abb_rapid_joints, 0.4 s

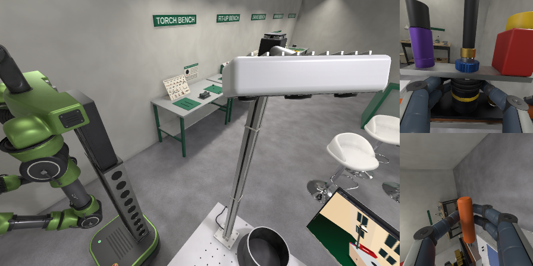R joints -32 -12 137 -64 -45 -134, 531 -113 1173, 84 -13 -52, -52 5 -85, 16, tips 0 -16 145, 12 16 146, -12 17 146. L joints -20 -7 136 37 -52 68, 558 22 1218, 98 -14 -14, -14 -99 2, 39, tips 0 27 144, 12 -29 147, -12 -28 146. Torso joints 696. Base. Camera 54 898 1866, -61 -52 -59, -65 76 1
T_ROB_R: MoveAbsJ [-32.5,-11.7,137.1,-63.7,-45.3,-133.5], vmax, fine, tool0;
T_ROB_R: g_MoveTo 15.6;
T_ROB_R: Set_thumb [0.0,-16.2,144.7];
T_ROB_R: Set_index [11.5,16.3,145.6];
T_ROB_R: Set_middle [-11.5,16.7,145.9];
T_ROB_L: MoveAbsJ [-20.1,-6.7,136.3,36.9,-51.9,68.3], vmax, fine, tool0;
T_ROB_L: g_MoveTo 38.8;
T_ROB_L: Set_thumb [0.0,27.3,143.9];
T_ROB_L: Set_index [11.5,-29.2,146.6];
T_ROB_L: Set_middle [-11.5,-28.1,146.3];
Set_torso [695.7];
Set_base [0.0,0.0,0.0];

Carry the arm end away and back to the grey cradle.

T_ROB_R: MoveAbsJ [-32.6,-12.0,137.3,-63.9,-45.4,-133.3], vmax, fine, tool0;
T_ROB_R: g_MoveTo 0.9;
T_ROB_R: Set_thumb [0.0,13.7,128.2];
T_ROB_R: Set_index [11.5,-7.8,134.5];
T_ROB_R: Set_middle [-11.5,-9.3,133.9];
T_ROB_L: MoveAbsJ [-20.3,-6.8,136.8,36.5,-51.9,68.8], vmax, fine, tool0;
T_ROB_L: g_MoveTo 24.3;
T_ROB_L: Set_thumb [0.0,-3.5,130.4];
T_ROB_L: Set_index [11.5,-3.0,137.8];
T_ROB_L: Set_middle [-11.5,-1.0,137.2];
Set_base [38.5,-2.0,0.0];
